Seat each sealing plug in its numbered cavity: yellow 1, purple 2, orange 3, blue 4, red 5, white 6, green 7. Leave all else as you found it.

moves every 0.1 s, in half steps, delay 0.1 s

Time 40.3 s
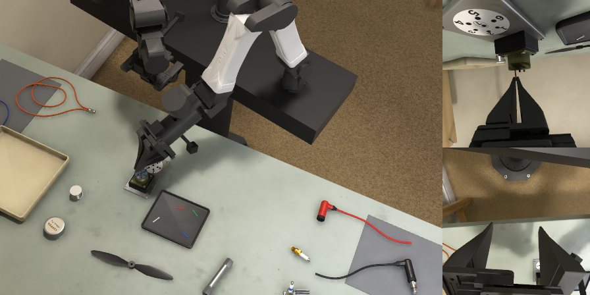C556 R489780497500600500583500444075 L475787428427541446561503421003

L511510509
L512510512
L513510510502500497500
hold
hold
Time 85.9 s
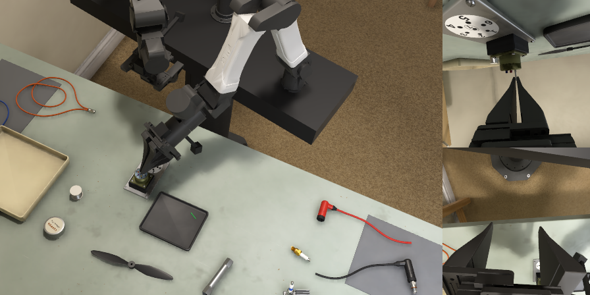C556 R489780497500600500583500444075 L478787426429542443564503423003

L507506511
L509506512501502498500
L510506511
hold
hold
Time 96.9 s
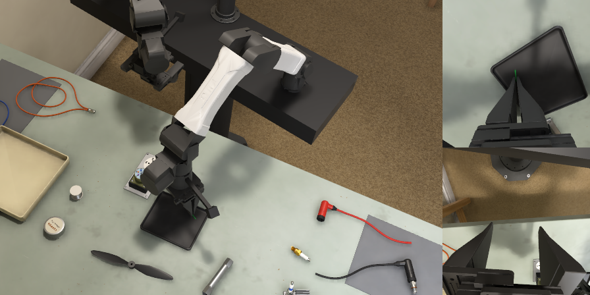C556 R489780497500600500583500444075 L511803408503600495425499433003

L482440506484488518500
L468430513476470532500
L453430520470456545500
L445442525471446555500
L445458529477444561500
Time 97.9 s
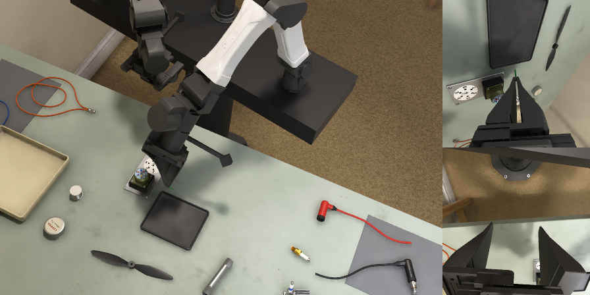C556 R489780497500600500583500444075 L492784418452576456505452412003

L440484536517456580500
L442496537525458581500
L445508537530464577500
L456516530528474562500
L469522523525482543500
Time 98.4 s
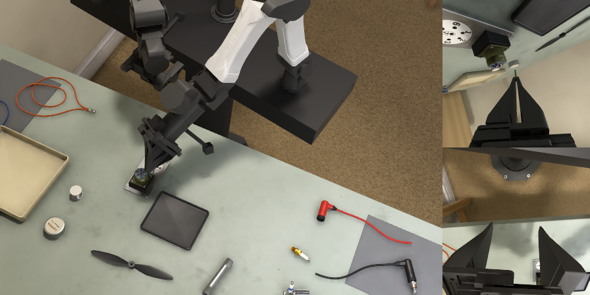C556 R489780497500600500583500444075 L478783426429545445558492419003

L485518517516490524500
L495512509
hold
hold
L497508501498502499500
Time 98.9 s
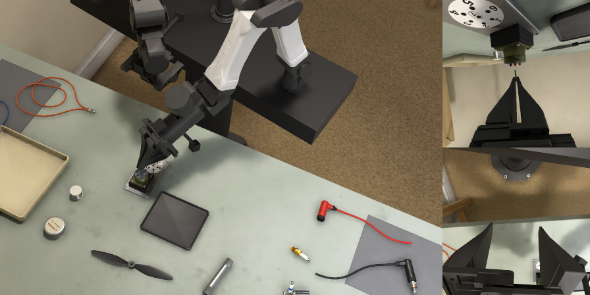C556 R489780497500600500583500444075 L476784427427541445562504421003

L496510495497502498500
L498518499
L501520505499502497500
L503520507501502498500
L507516504502500497500
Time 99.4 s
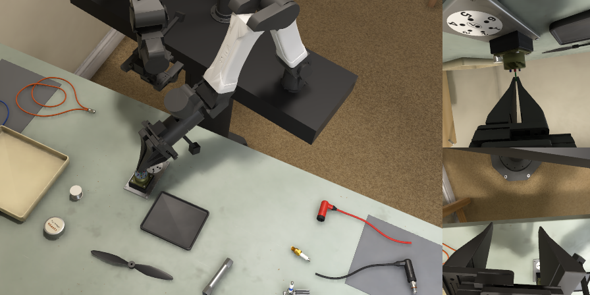C556 R489780497500600500583500444075 L477787427427541445561502421003

L505510508
L509506505501500498500
L509506505
L508508510
L508508510
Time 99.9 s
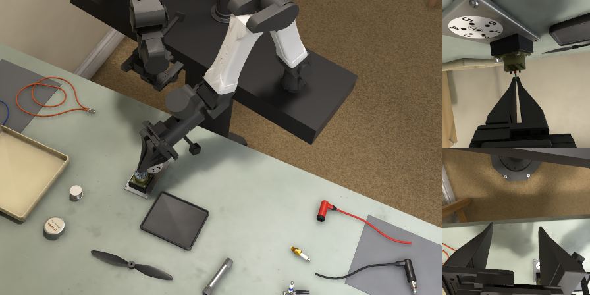C556 R489780497500600500583500444075 L477787427427540445561502421003

L509508508
L508508510
L509508508
L509508508
hold
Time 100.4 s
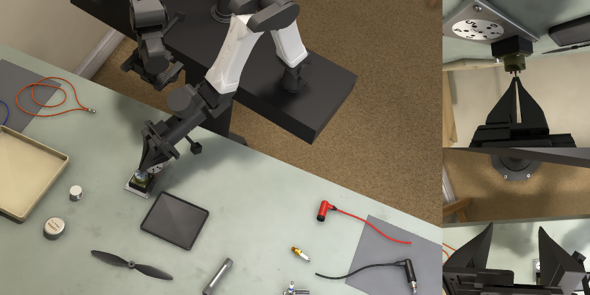C556 R489780497500600500583500444075 L478788428427540445561502421003

hold
L501498503500500500507
L499492502499500502500
L499492502
hold
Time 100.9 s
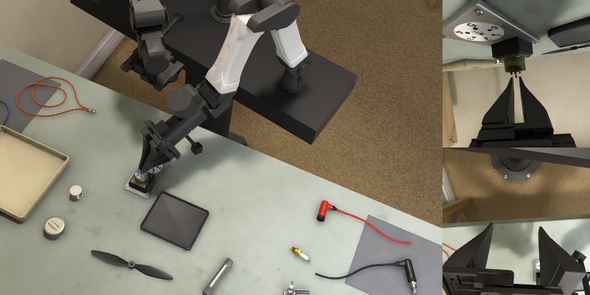C556 R489780497500600500583500444075 L478787428427540445561502421010

L501494503
L501490503499500502500
L500486504498500503500
L500484504
L499486502
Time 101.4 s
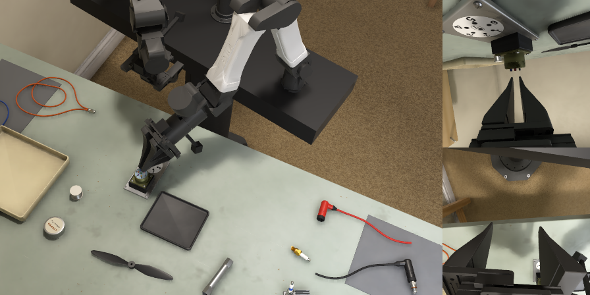C556 R489780497500600500583500444075 L478786429427539444561502421010

L500490500499500502500
hold
L498496503
L499494502
L500484500498500503500
L501474503495500504500
L502466508494500506500
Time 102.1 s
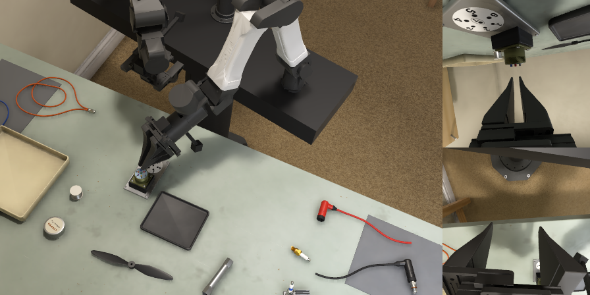C556 R489780497500600500583500444075 L478783429426537444561502421010

L511460509496500507500
L525452520495500509500
L539444533492500509500
L552446538493500507500
L554452542493500507500
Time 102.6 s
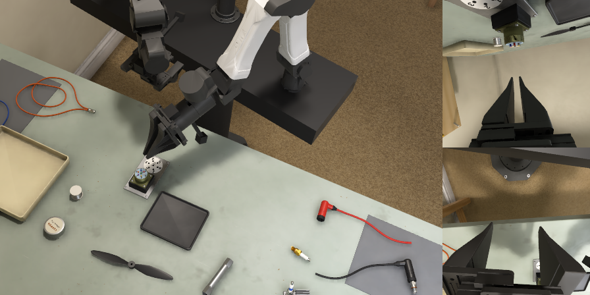C556 R489780497500600500583500444075 L483773433424531442561502421010

L549464539496500507500
L539480528497500505500
L522492518
hold
hold
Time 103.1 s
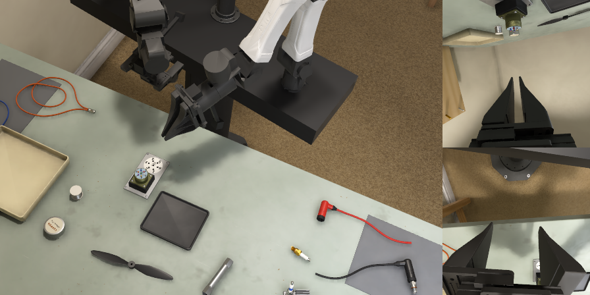C556 R489780497500600500583500444075 L492767439423526442561502421010

hold
hold
hold
hold
hold
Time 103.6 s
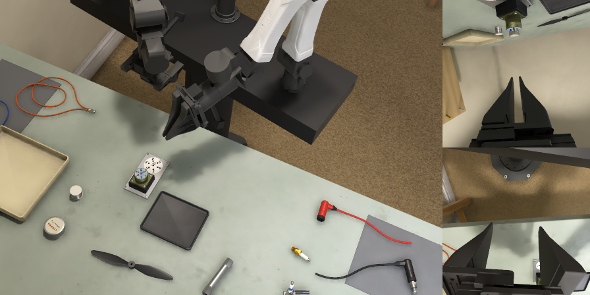C556 R489780497500600500583500444075 L492767439423526442561502421010

hold
hold
hold
hold
hold
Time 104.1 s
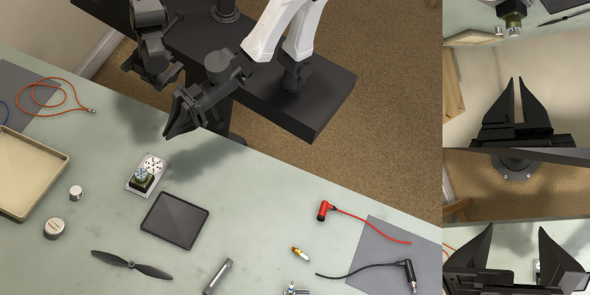C556 R489780497500600500583500444075 L492767439423526442561502421010

done
